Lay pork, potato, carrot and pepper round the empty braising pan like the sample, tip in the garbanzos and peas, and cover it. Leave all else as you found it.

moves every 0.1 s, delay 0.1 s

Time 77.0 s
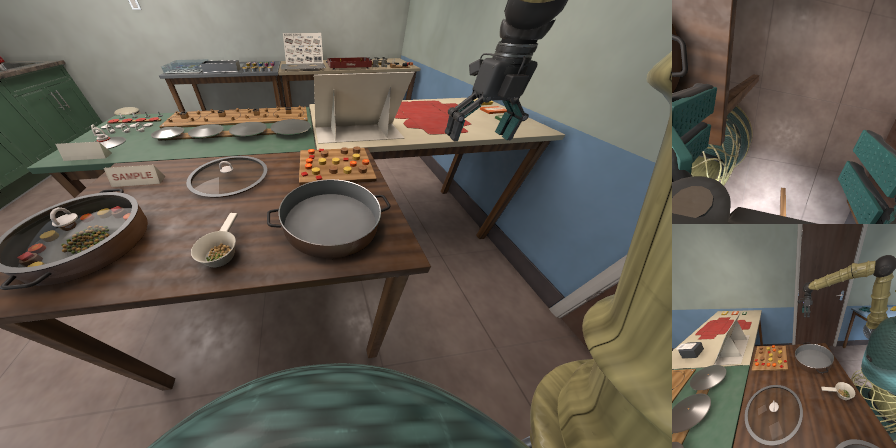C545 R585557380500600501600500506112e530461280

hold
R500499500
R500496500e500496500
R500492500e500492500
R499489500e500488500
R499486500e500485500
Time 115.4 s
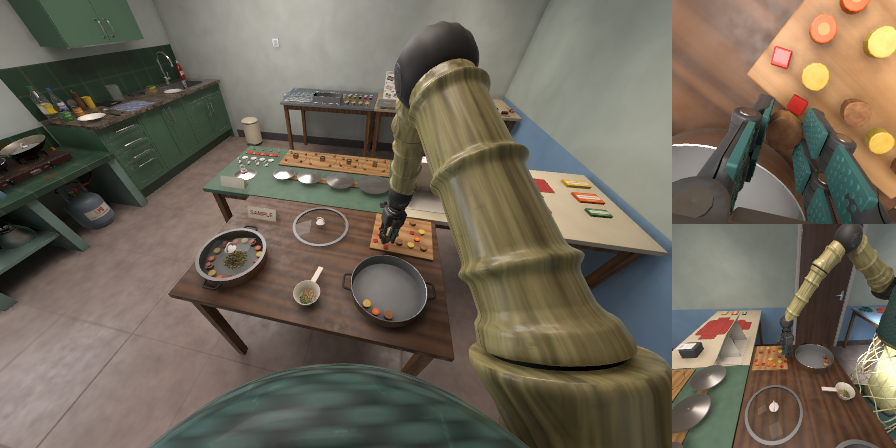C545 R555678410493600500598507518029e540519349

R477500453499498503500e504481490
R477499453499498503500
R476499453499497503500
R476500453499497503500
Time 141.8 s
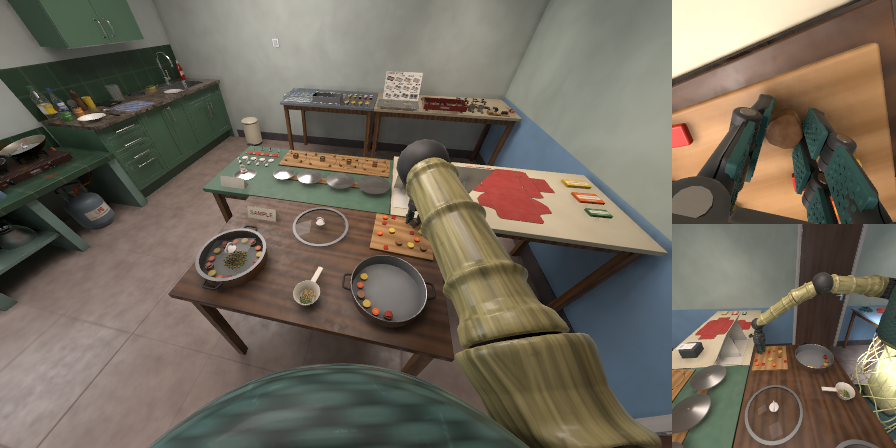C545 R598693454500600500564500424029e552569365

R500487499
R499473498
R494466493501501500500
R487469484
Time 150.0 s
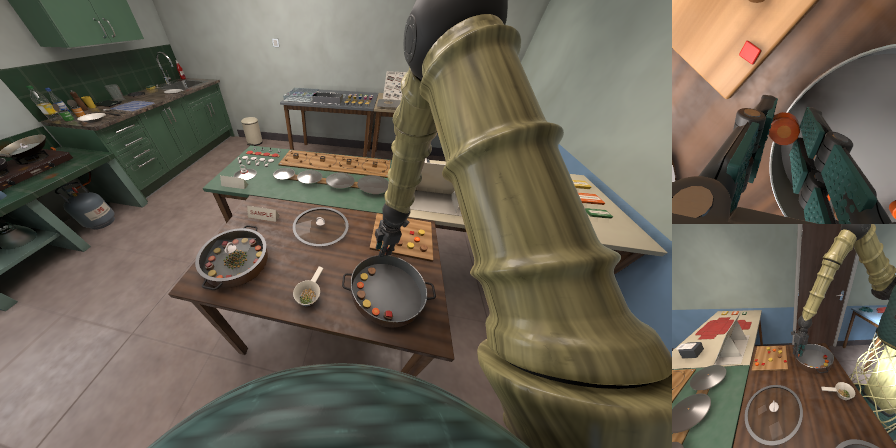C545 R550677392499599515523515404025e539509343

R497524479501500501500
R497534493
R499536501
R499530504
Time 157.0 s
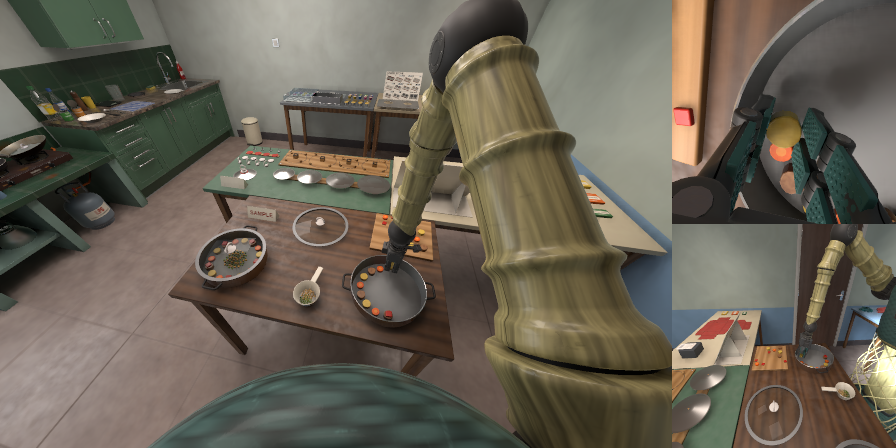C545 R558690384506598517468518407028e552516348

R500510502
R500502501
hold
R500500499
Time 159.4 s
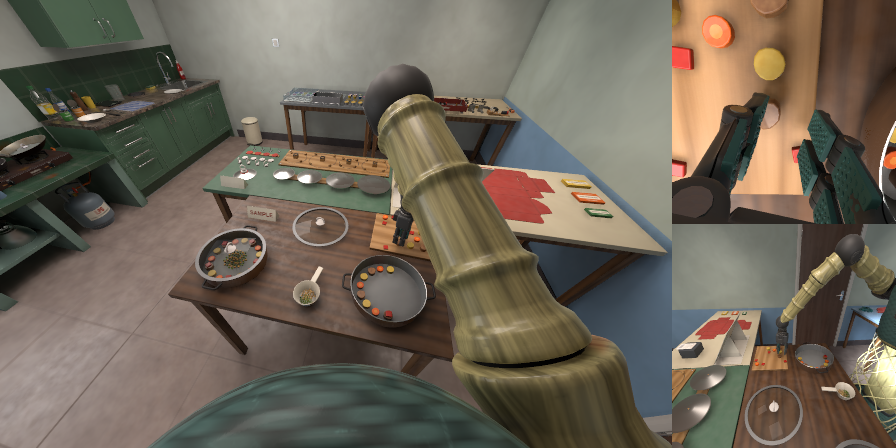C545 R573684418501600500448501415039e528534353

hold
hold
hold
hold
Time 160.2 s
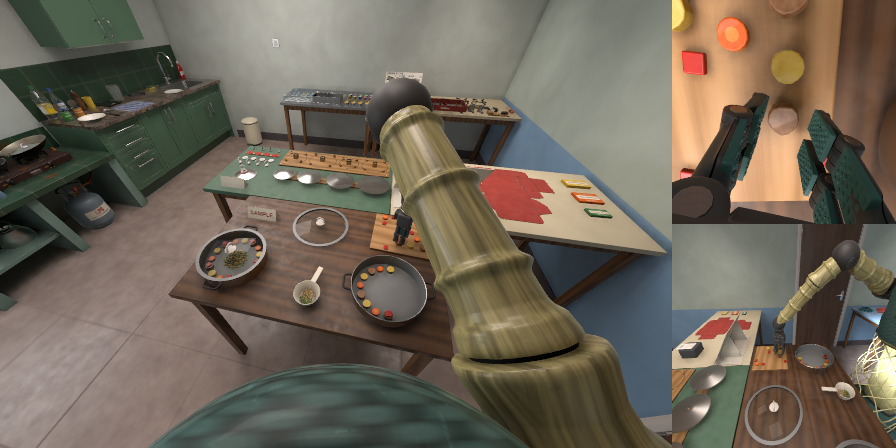C545 R574687421500600500446500416039e530538356

R499516500
R499509500
hold
hold
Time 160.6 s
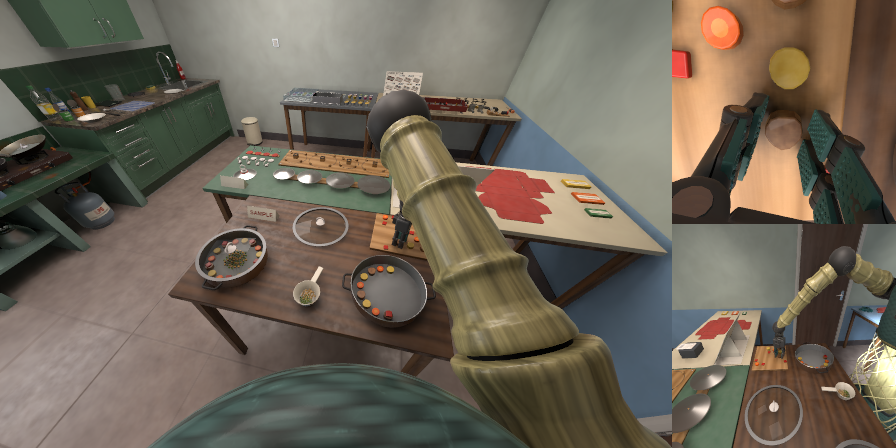C545 R574693421500600500446500416039e531543357

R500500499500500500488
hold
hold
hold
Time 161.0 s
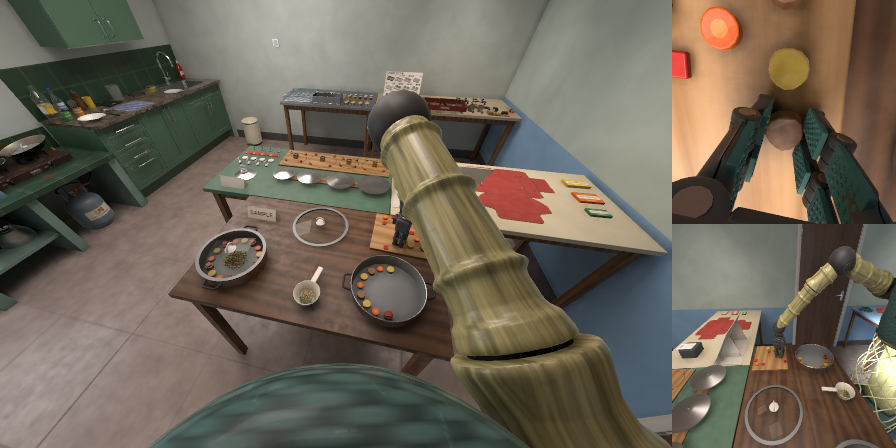C545 R574693421500600500446500416029e531543357

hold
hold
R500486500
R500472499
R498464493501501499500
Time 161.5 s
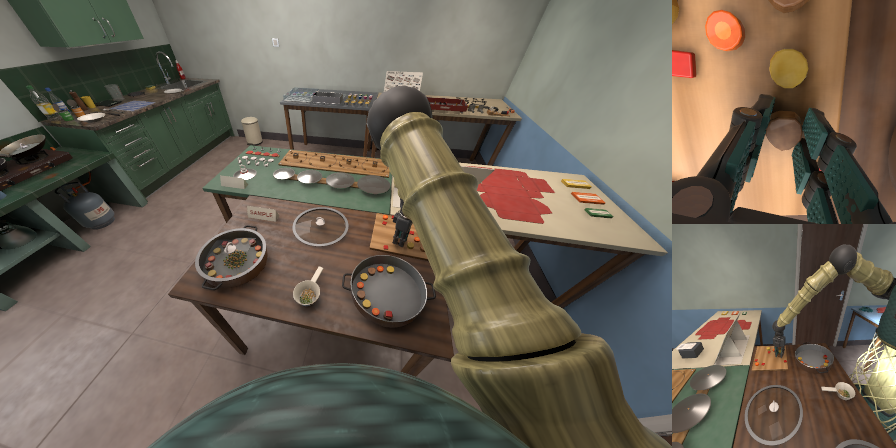C545 R574689421500600500446500416029e531541356

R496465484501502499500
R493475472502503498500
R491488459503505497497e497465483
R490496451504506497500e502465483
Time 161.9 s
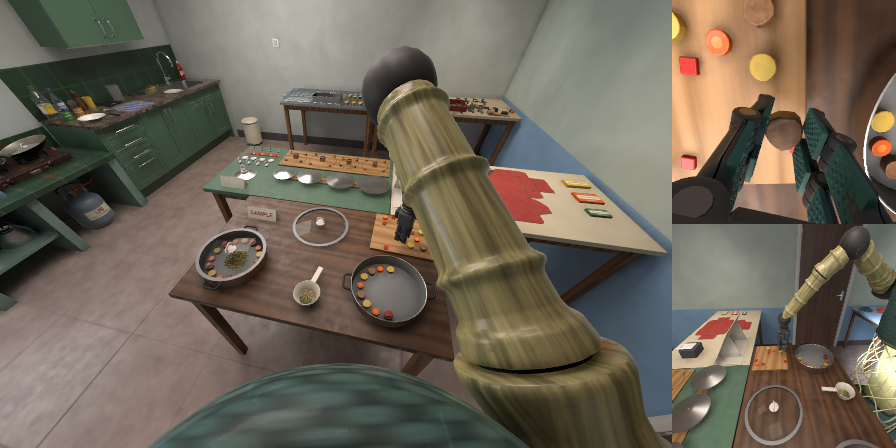C545 R572677412503600503443504418029e527527350

R490498450504506497500e502469484
R489500449504505496500
R489503451504505496500
R491512459503505497500
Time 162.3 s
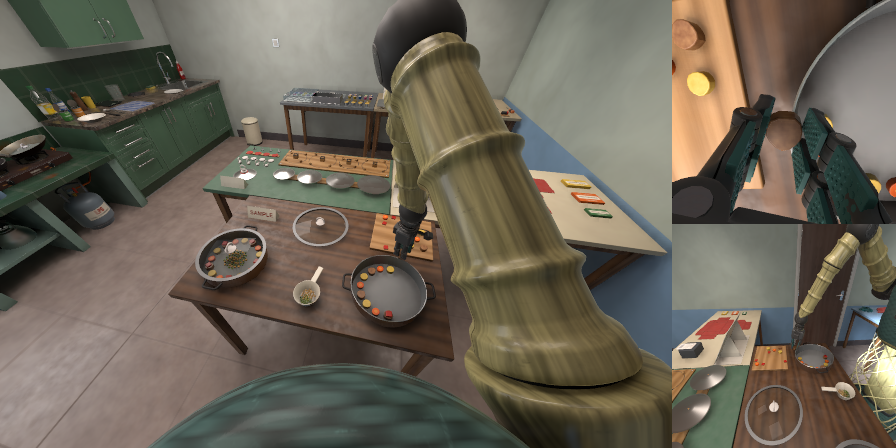C545 R568677390509599510437514424029e529513343

R495523470502504498500
R499533484
R501537495
R502531502
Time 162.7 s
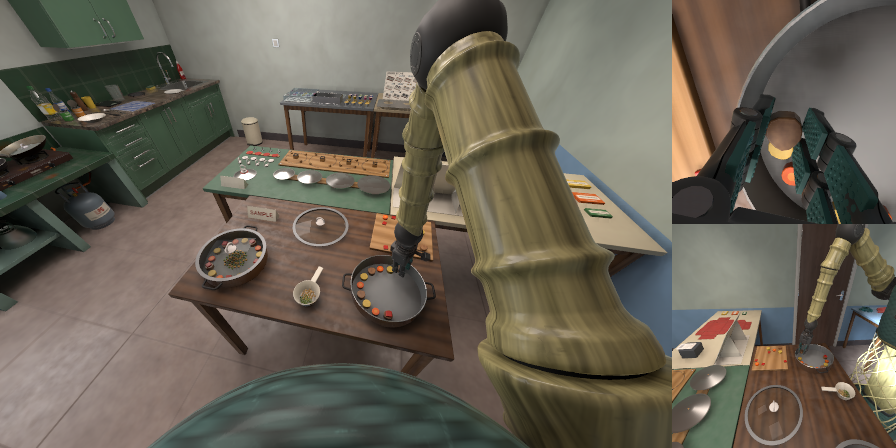C545 R566688379512598513434518427029e543513346

R502521503
R501510501
hold
hold
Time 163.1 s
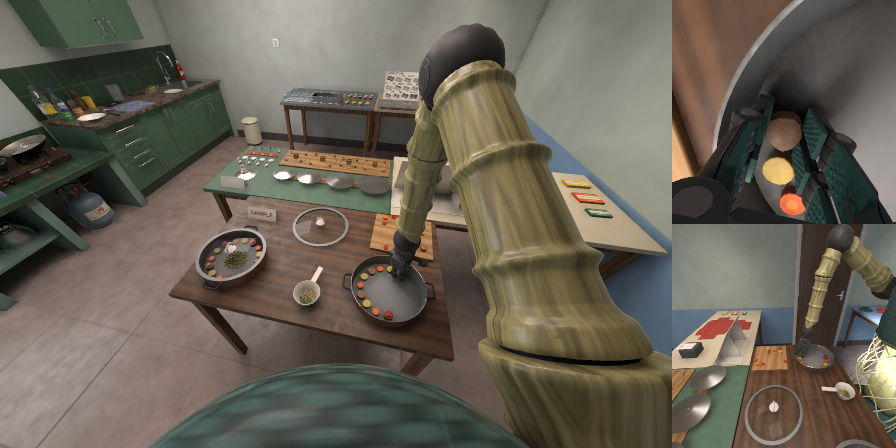C545 R567696380512598513434517427029e550521351

R500500499500500500506
hold
R500500500
hold
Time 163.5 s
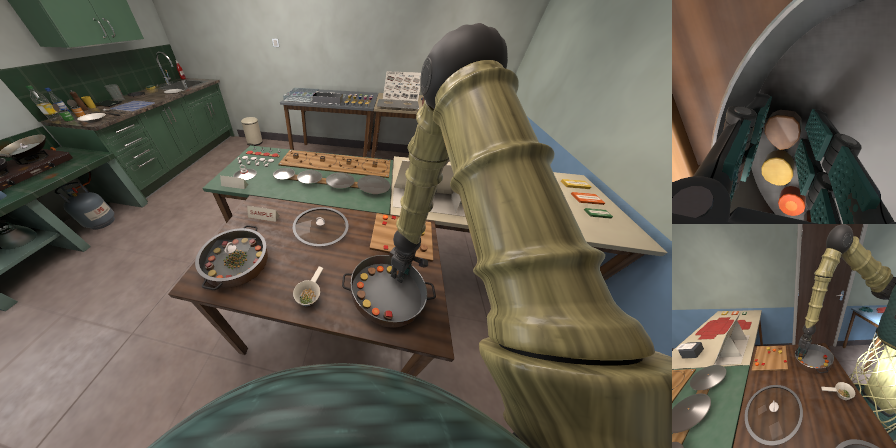C545 R567696380512598513434517427035e550521351

R499492500
R499479499
R498467500
R497462503500499500500
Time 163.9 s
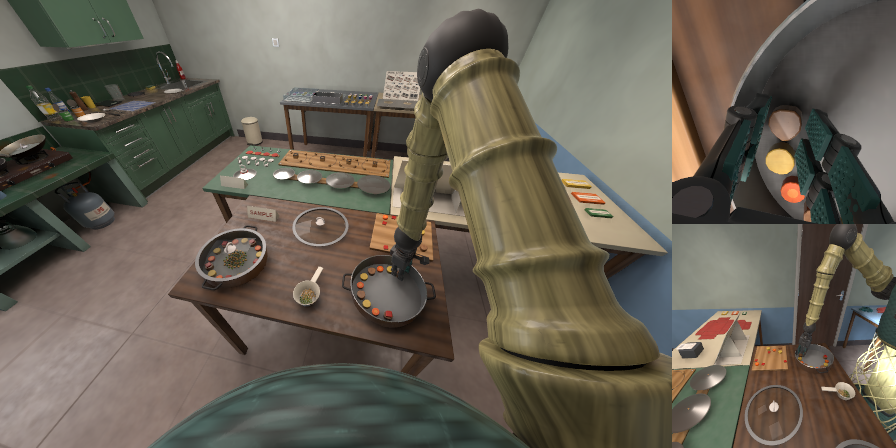C545 R567690379512598513434517427035e548518349

R498469514499497501500
R502484531498495501500
R505496544497493501500
R506502550497492501500
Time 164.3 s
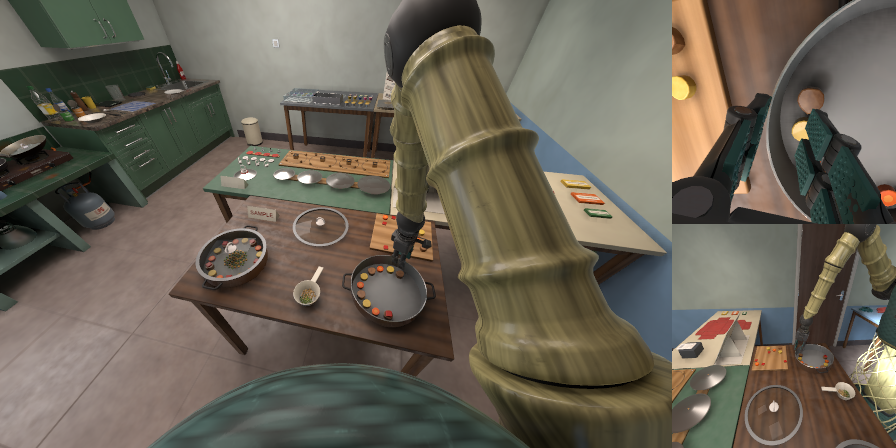C545 R567679389510599512438515423035e533511343

R506504552498492501495
R507504552498491501500
R507504553498491501500
R507505553498492502500
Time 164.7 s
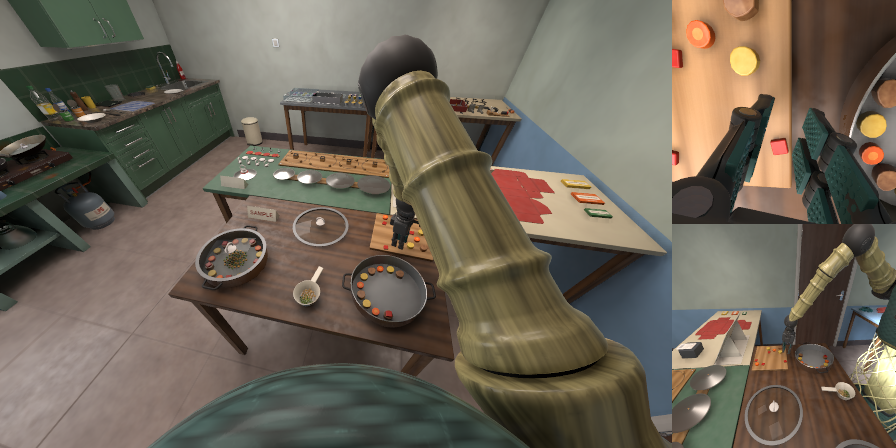C545 R569681412507599508448510415030e525524348

R507505553498492502500
R508504553499491501500
R507504553499491501500
R507504553498492502500
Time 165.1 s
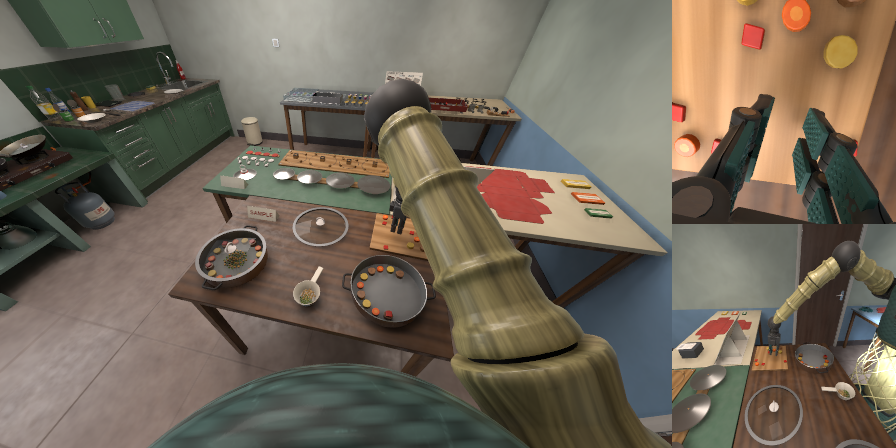C545 R572682435504600504460506408030e529539355

R507505553498492502500
R508505552499492502500
R507504546499492501500
R505503535500494501500
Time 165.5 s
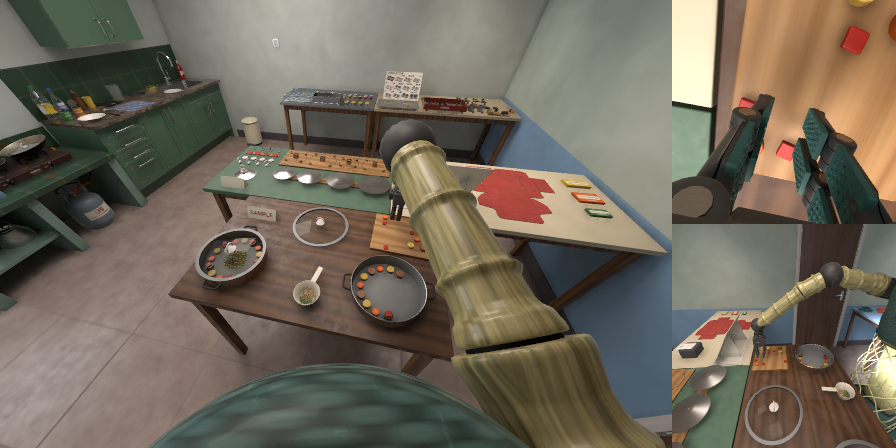C545 R575684458501600500472500404030e540557362

R503502522501497501500
hold
hold
R499499500
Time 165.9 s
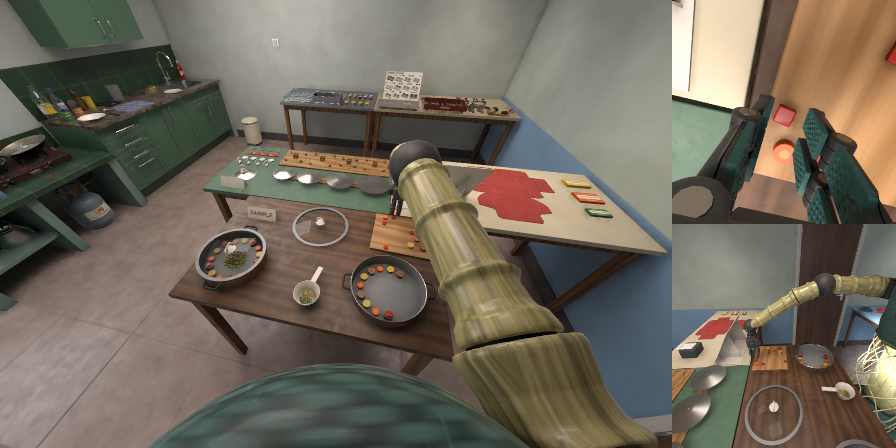C545 R576685465500600500476500403030e547569364

hold
R500502500500501500500
R500505499500504500500
R500510499500507500500
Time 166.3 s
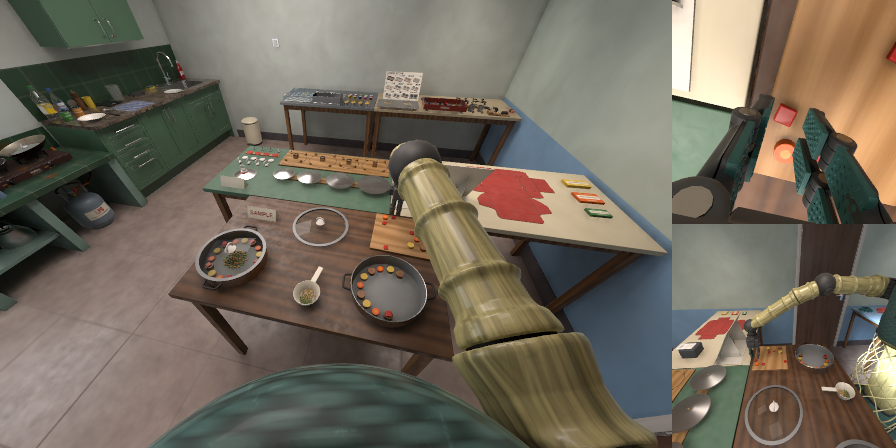C545 R576686466500600500475500403030e547569364

R499514499500508500500
R500517499500506500500
R500517499
R500512499
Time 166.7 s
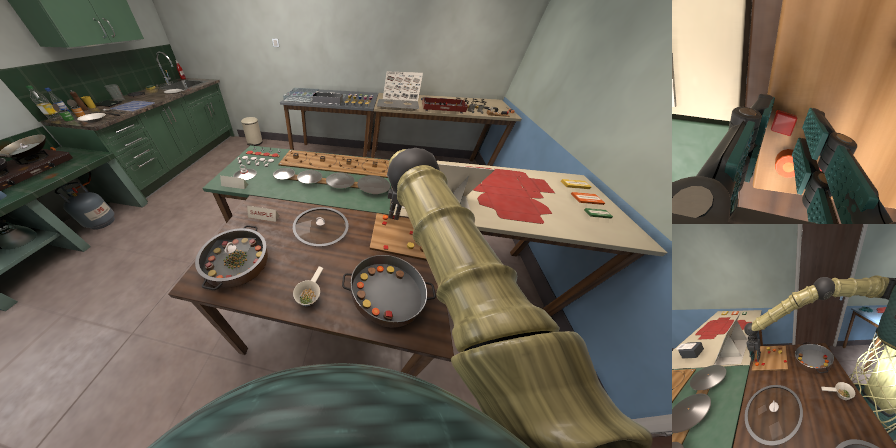C545 R576692465500600500465500406030e547574365

hold
hold
hold
R500500500500500500488
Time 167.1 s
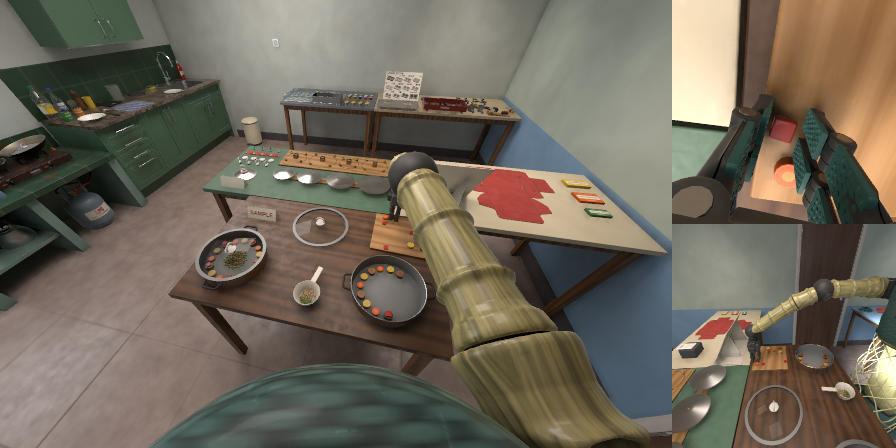C545 R576694465500600500465500406030e548576365

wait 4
R500499500500500500497
hold
hold
R499485499
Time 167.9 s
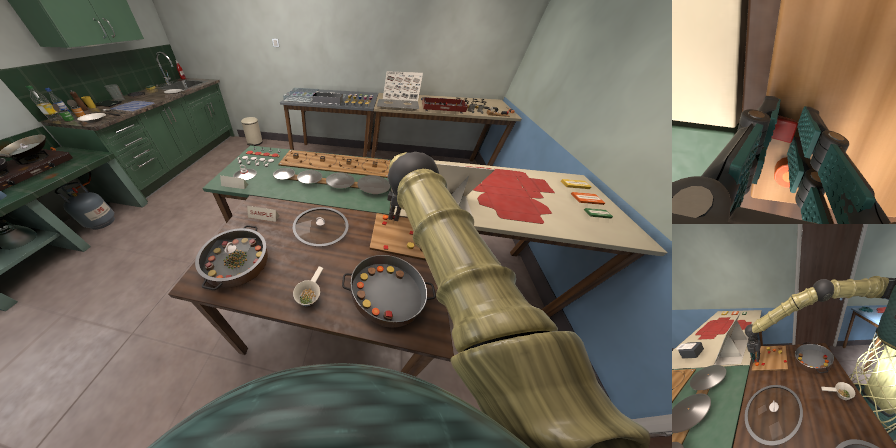C545 R576694465500600500465500406020e548576365

R498471497
R494466488500498500500
R489472476500496500500e477456492
R483482464500495500500
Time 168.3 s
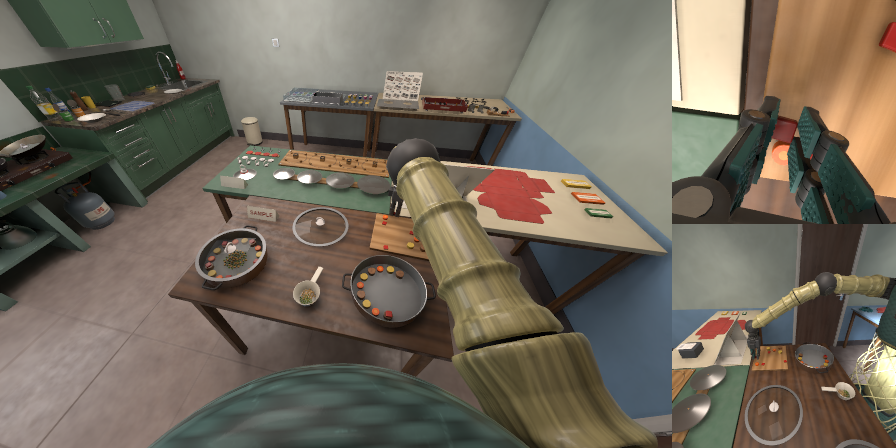C545 R575685463500600500466500406020e545565364

R479493454499493500500
R477498450499492500500
R477499449499493500500
R477499449499493500500
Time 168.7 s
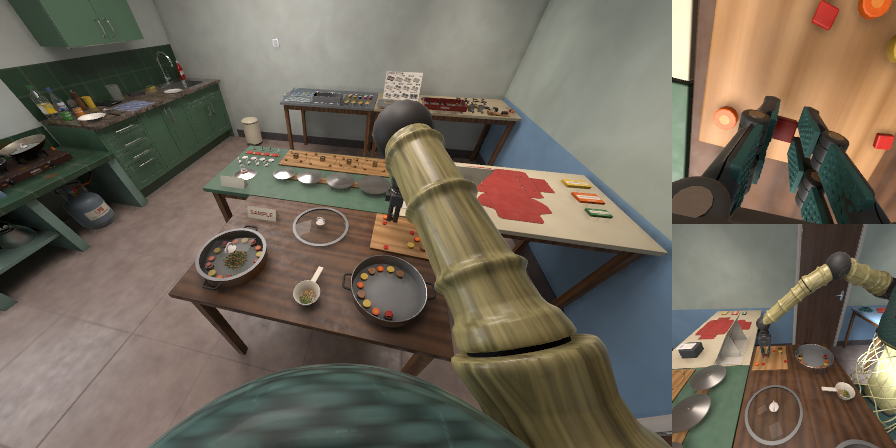C545 R567680445500600501476501403020e534545358

R477500449499492500500
R477500449499492500500
R477500449499493500500
R477500449499493500500e487474485
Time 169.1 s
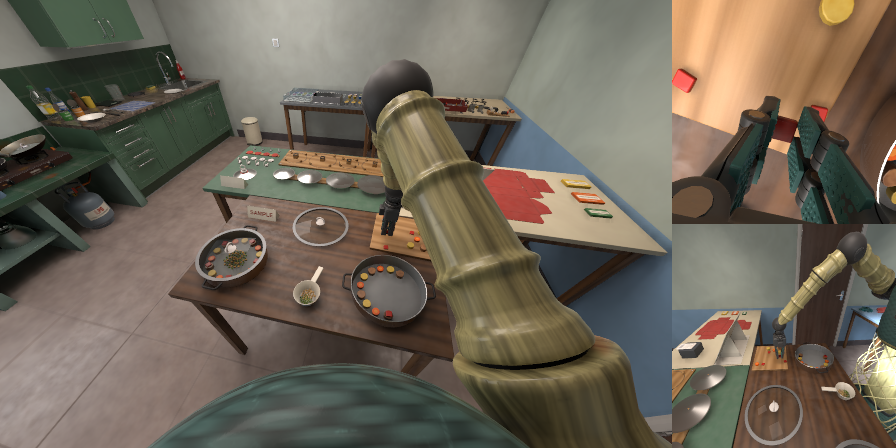C545 R557680422500600501487501401020e527530351

R477500449499492500500e489476485
R477499449499492500500
R477500449499493500500
R477500450499493501500
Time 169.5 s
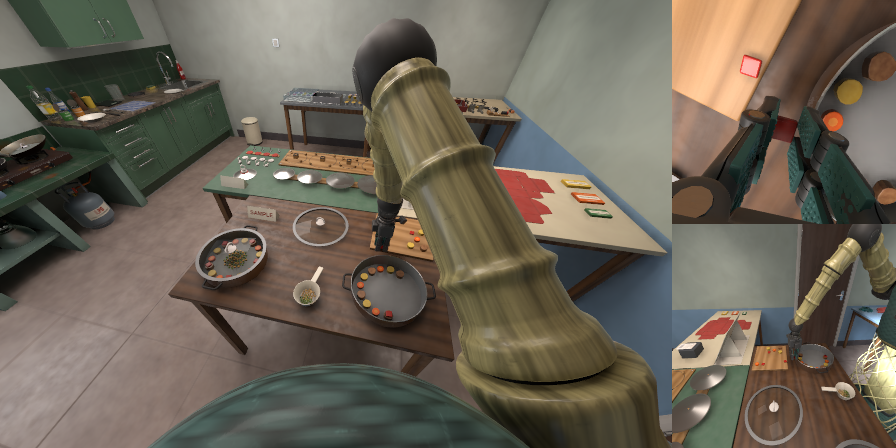C545 R548680400501600501498501400020e523518344

R477500450499493501500
R478499450499493500500
R478500450499492500500
R477503452499492501500
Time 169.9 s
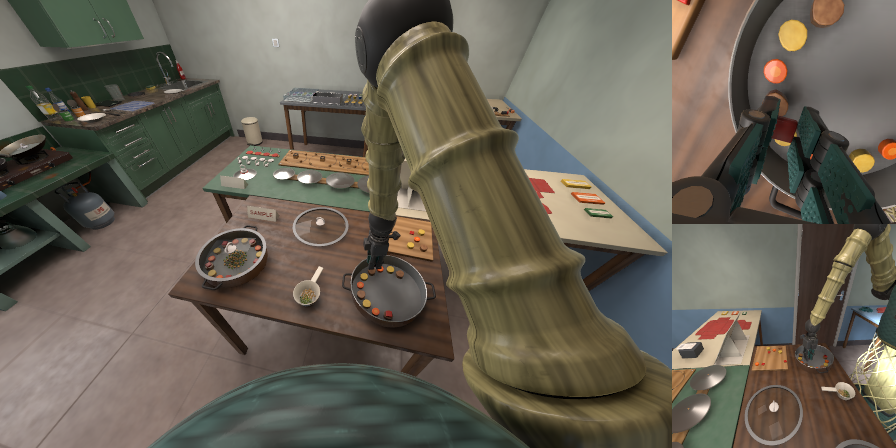C545 R538680378500600501509501400020e523509339

R479508455499494501500
R483517469499496500500
R487525482499497500500
R491526492
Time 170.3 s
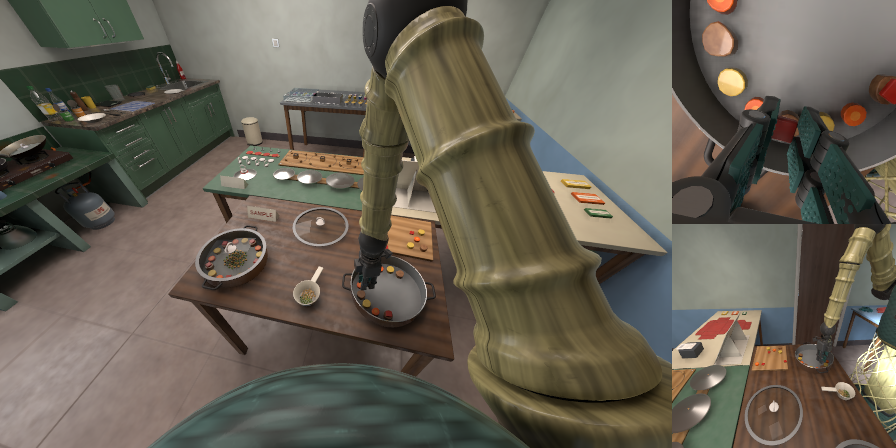C545 R529684359500600501519501402020e525508339

R495521497
R498511499
hold
hold
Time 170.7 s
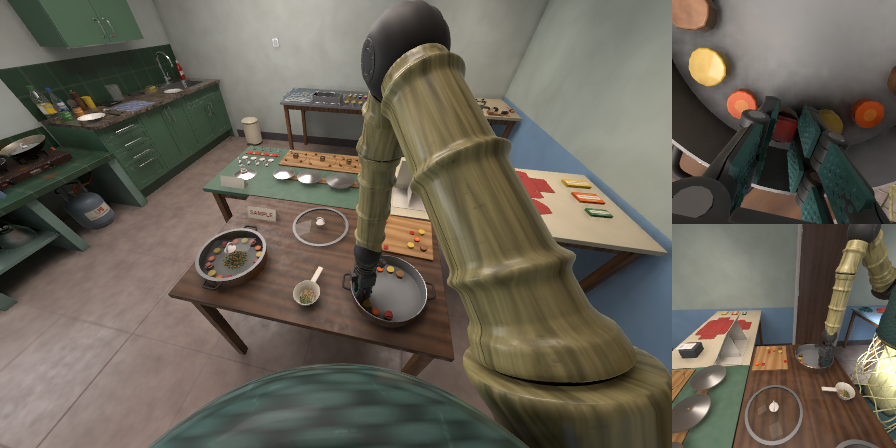C545 R526693357500600500520500402020e526516344

hold
hold
R500500500
R500500500500500500506
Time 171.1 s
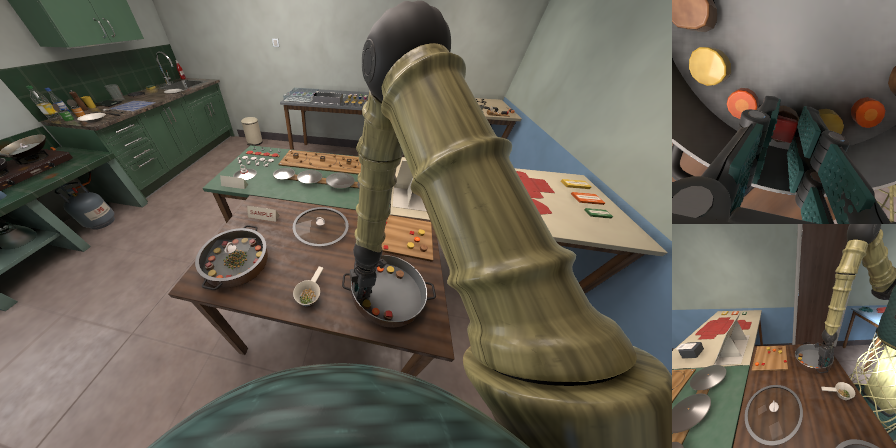C545 R526693357500600500520500402020e526516344

hold
hold
hold
R500492500
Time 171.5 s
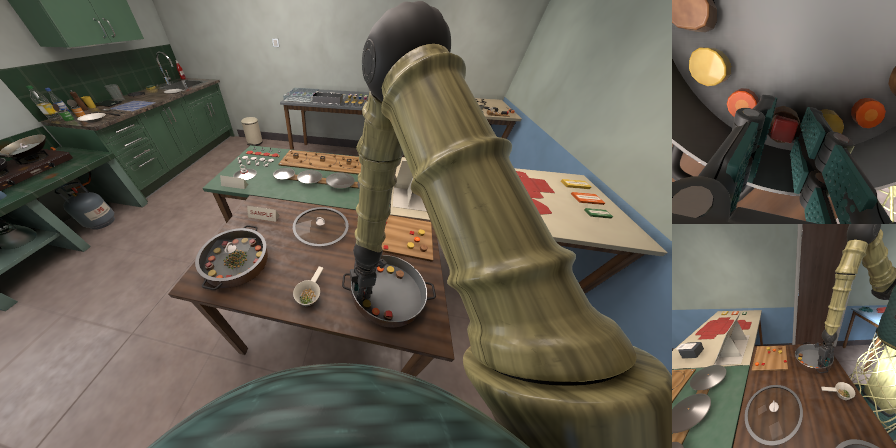C545 R526693357500600500520500402026e526516344

R501479500
R505470504500499500500
R510468512500497500500
R514477525500493500500
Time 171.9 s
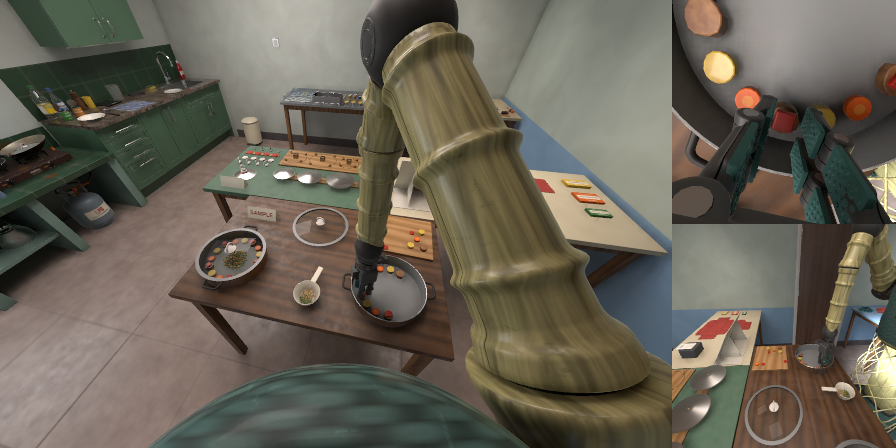C545 R527685358500600500521500402026e525509339

R516490539500489500500
R517499547500487500500
R517503549500486500500
R517503549500486500509
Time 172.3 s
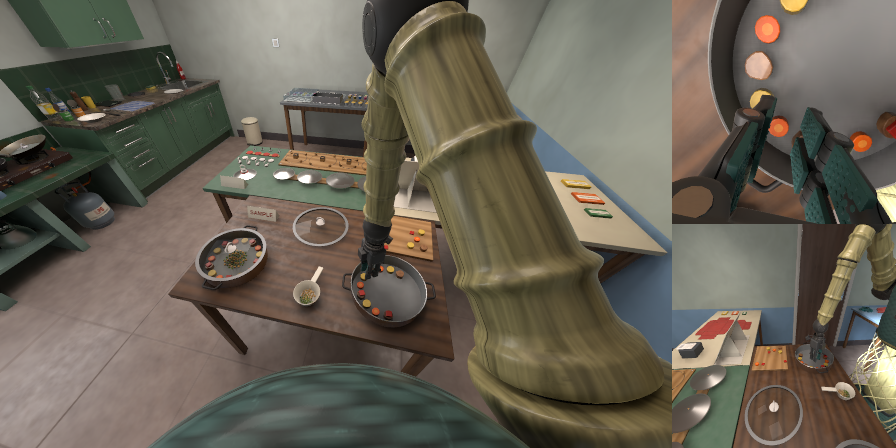C545 R534679373500600500535500406026e525507338

R517503549500486500500
R517503549501486500500
R517504549501486500500
R516503550501486500500
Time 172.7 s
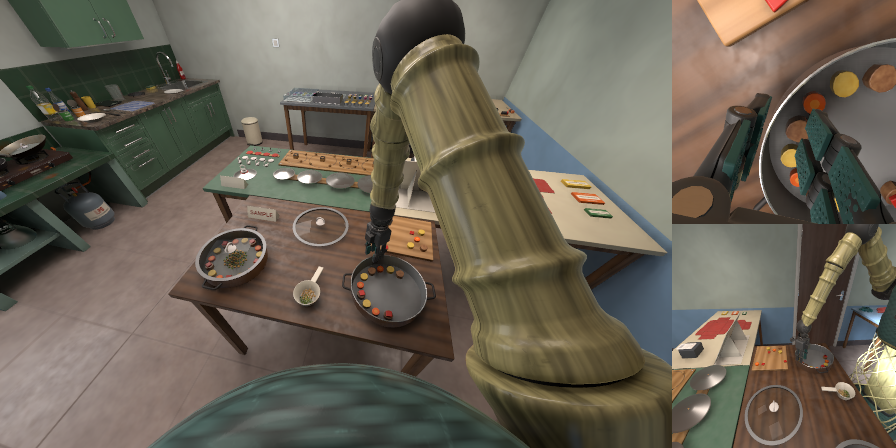C545 R542680395500600500554500416035e530514344

R517503550501486500500
R517503549501486500500
R517503549501486500500
R516503549501486500500
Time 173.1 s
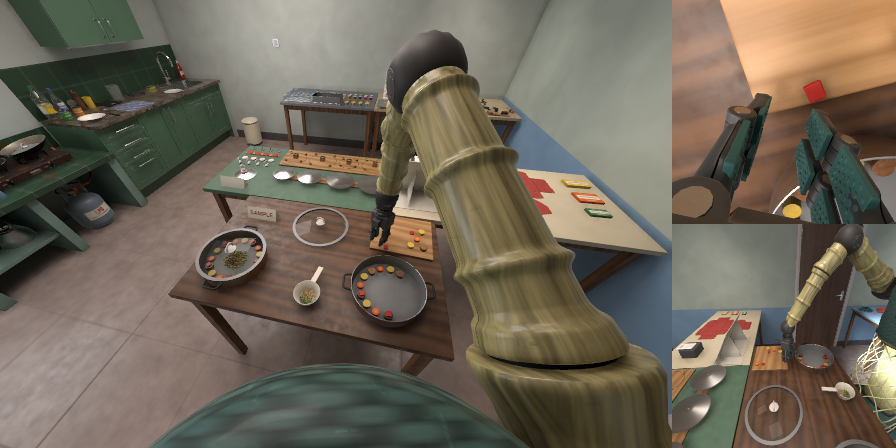C545 R549682417499600500571500430035e538524351

R516503549501486500500
R516503549501486500500
R517504549501486500500
R516504549501486500500
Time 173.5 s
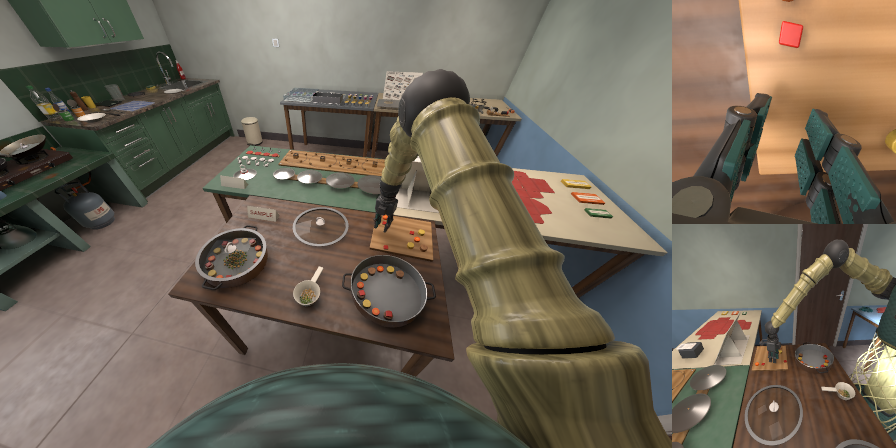C545 R556683439500600500585500447035e546537358

R516504549501487500500
R514503543501488500500
R510502533501491500500
R506501520501494500500
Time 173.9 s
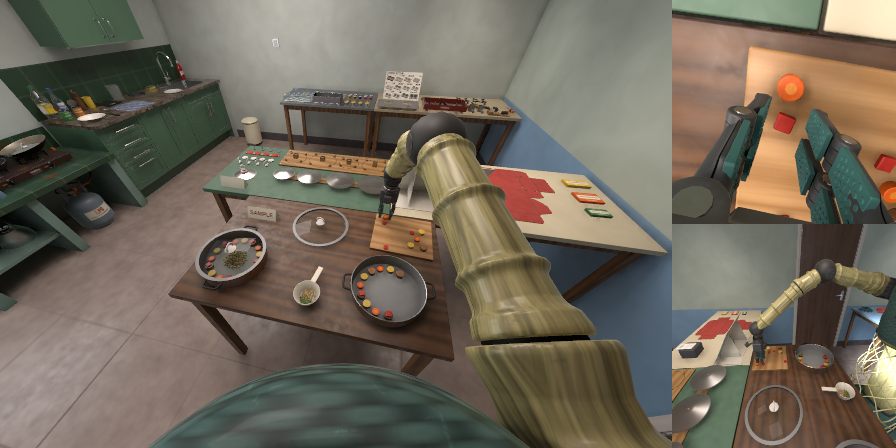C545 R563684460500600499594500465035e555556363

R502500508
hold
hold
hold
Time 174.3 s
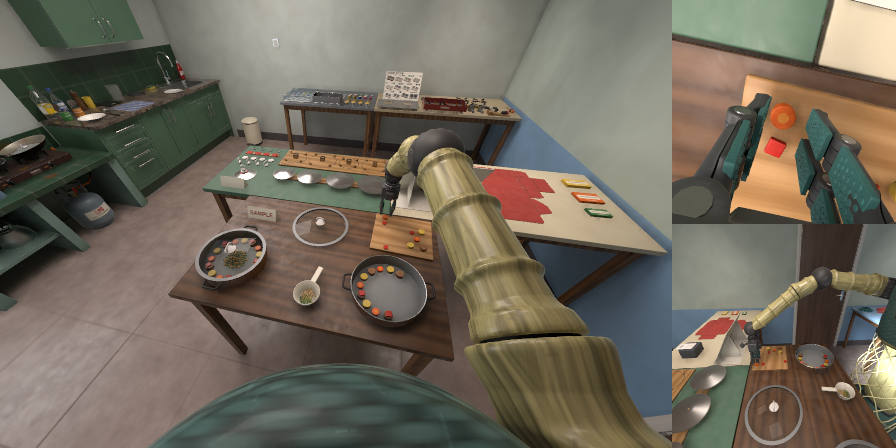C545 R565685465500600500595500470035e557562364

R499500500
R499501500
R500509500
R500517499
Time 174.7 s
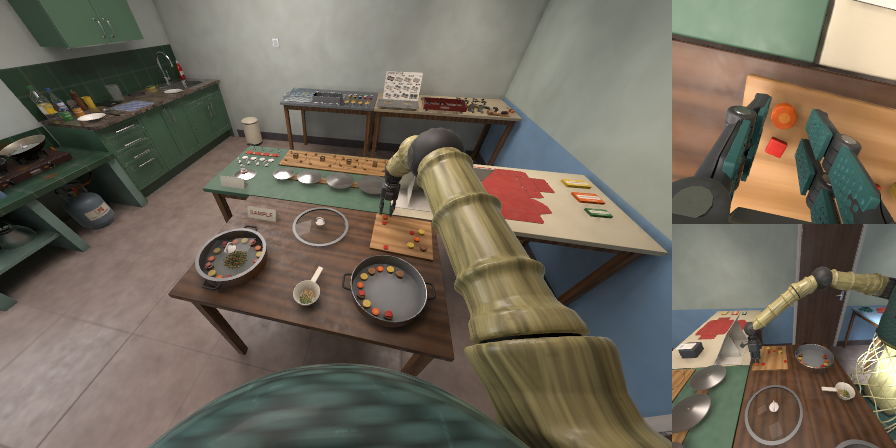C545 R565685465500600500595500470035e557562364

R501521499
R500518500
R500510500
hold
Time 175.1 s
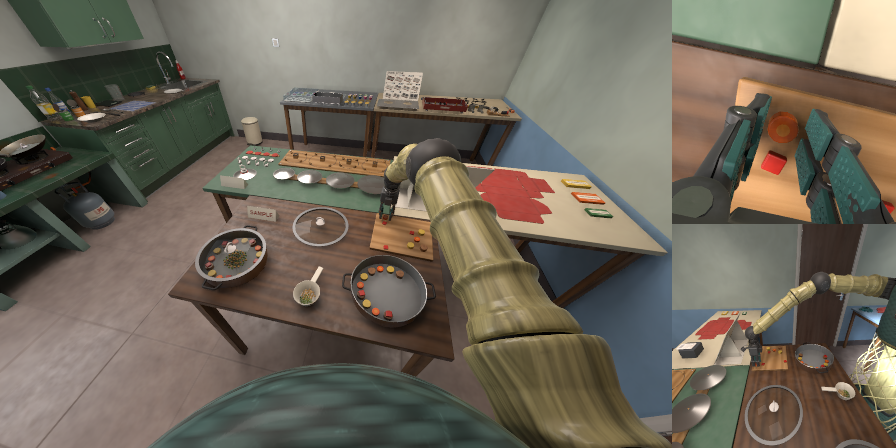C545 R565693465500600500595500470035e557569365

hold
R499499499500500500489
hold
R500499500
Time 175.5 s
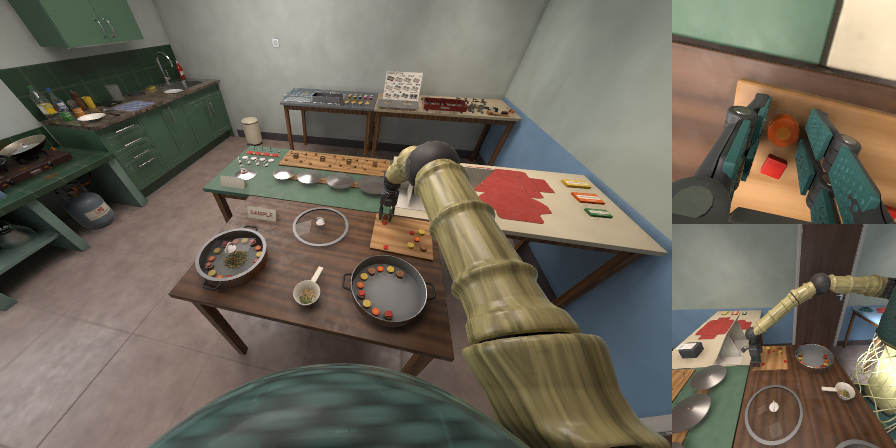C545 R565694465500600500595500470032e557569365

R500499500500500500497
hold
hold
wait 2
R500486500
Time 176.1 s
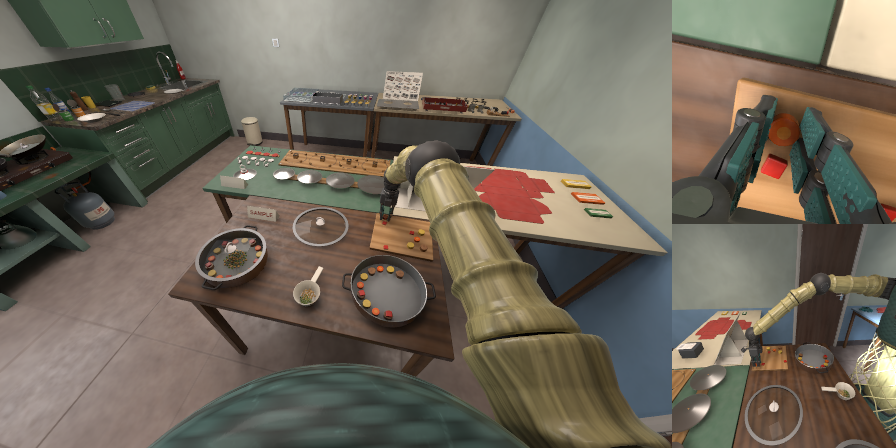C545 R565694465500600500595500470025e557569365

R500471499
R500463492500498500500
R500465482500496499500
R501476468500492498500
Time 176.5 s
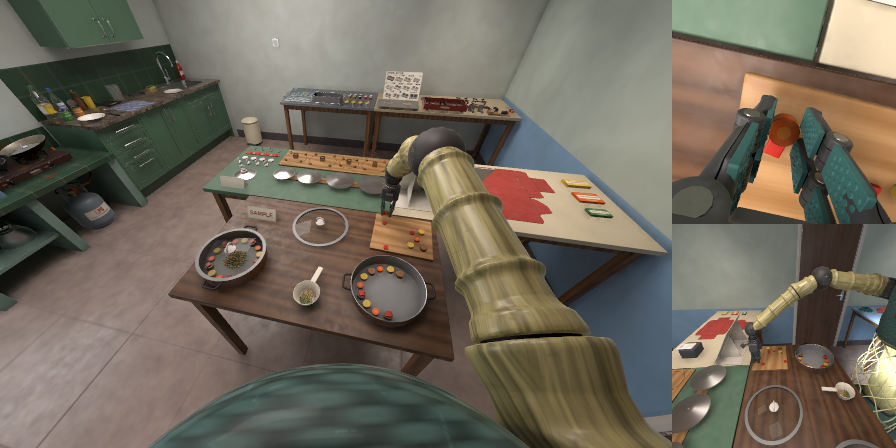C545 R565684463500600500596500471025e557559364

R502488456499488498500e493451487
R502496448499487497500e493455486
R502498446499486497500e496459486
R503499445499486497500e498463486
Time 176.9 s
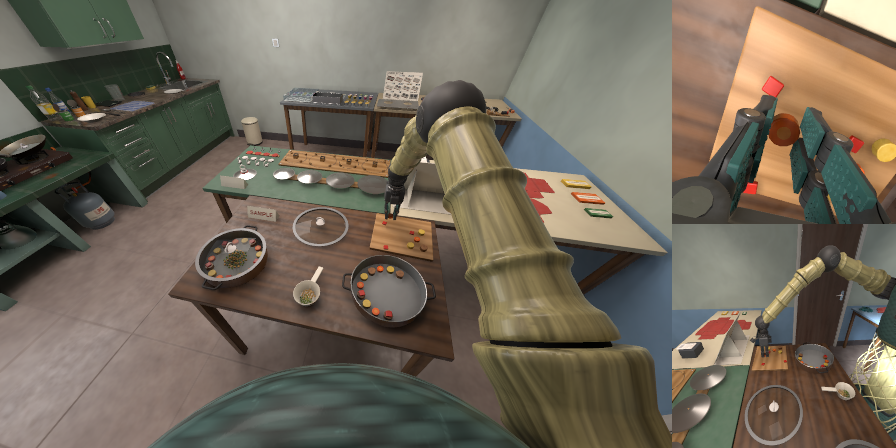C545 R566677446503600501599497486025e555537358

R503499446499486497500
R502500446499486497500
R503500446499486497500
R503499446499486497500
